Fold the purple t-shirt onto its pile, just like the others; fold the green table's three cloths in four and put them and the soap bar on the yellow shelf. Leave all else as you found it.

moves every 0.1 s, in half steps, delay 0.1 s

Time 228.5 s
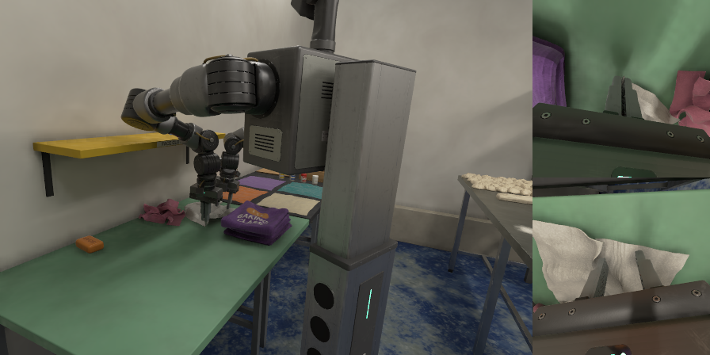C513 R457613581488599505597513478042e516510572 L448606521496599510405494532003e408507482

L498500502
hold
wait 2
R502492500500504500500
R508482499498508500500
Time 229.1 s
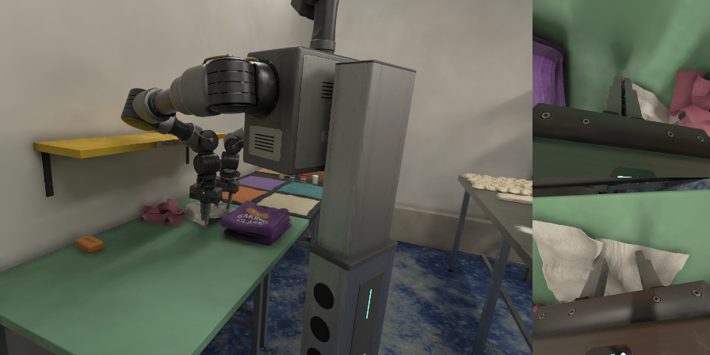C513 R457613581488599505597513478042e516510572 L448606521496599510405494532003e408507482

R519478494496516498500
R530482485494522495500
R540488482495526493500
R544492480495526493500
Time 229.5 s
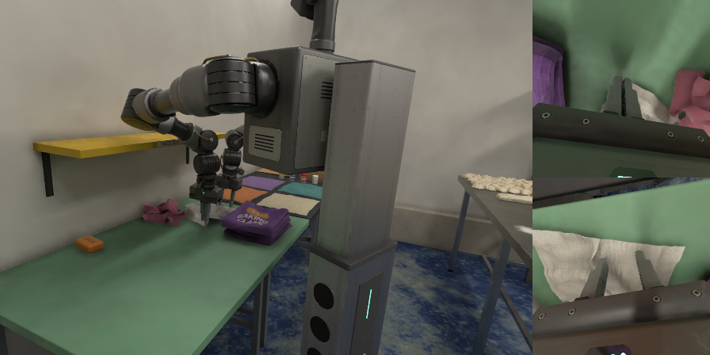C513 R461610579491599504593510466042e519507576 L448606521496599509405494532003e408507482

R544500478495526493500
R542508478497526494500
R534512483498522496500
R525512486498516496500
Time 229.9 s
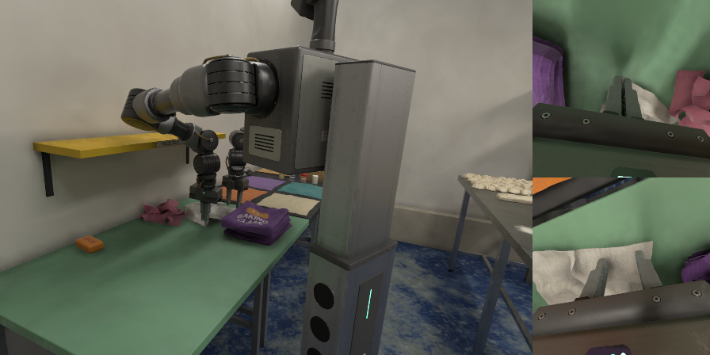C513 R470610575495600503586505449042e524508580 L448606521496599509405494532003e408507482

R515506493
hold
hold
hold
R511502493500502500500
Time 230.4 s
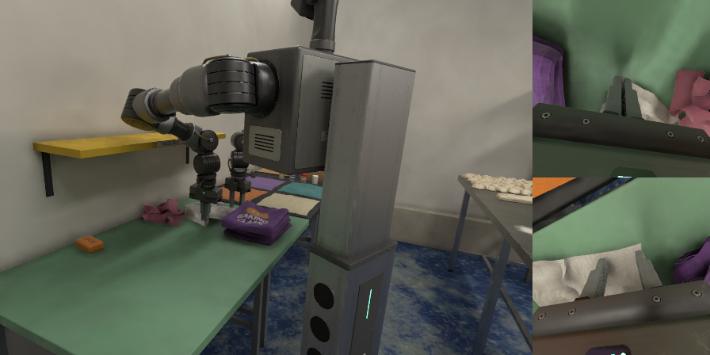C513 R473611574497600502583504444042e526509580 L448606521496599509405494532003e408507482

R519506488500504500500
R517506490
hold
hold
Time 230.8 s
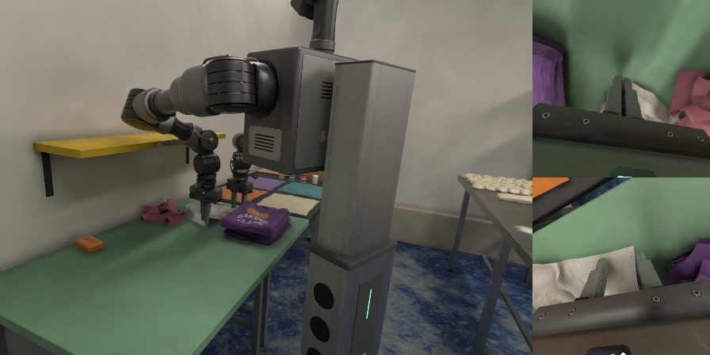C513 R475612572497600502582504443042e528510582 L448606521496599509405494532003e408507482

hold
R500502500
R500506500
R500510500
